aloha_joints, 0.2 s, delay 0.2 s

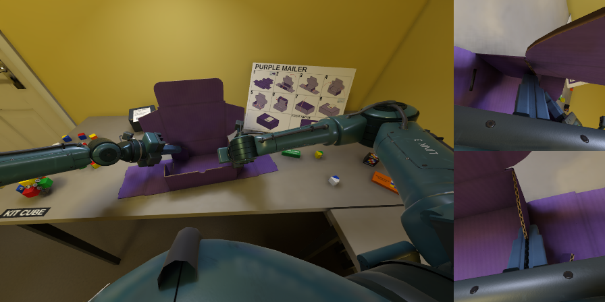R joints 85 38 -103 118 37 -76 92, 500 -121 33, 65 -1 -76, -1 -100 1, 2. L joints 92 47 -112 103 101 -11 57, 538 70 73, 44 -74 -51, -1 -58 82, 0. Torso joints 291. Base. Head -13 43. Camera 108 -18 444, 71 -16 -69, -22 -98 0
[1.601, 0.828, -1.954, 1.797, 1.762, -0.191, 0.987, 0.00, 1.484, 0.664, -1.801, 2.059, 0.651, -1.325, 1.601, 0.02, 0.291, 0.000, 0.000, 0.000, -0.220, 0.759]

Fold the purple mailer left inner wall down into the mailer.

[1.501, 1.031, -1.651, 1.755, 2.154, -0.706, 0.515, 0.00, 1.453, 0.668, -1.817, 2.054, 0.587, -1.308, 1.638, 0.00, 0.290, 0.000, 0.000, 0.000, -0.220, 0.759]
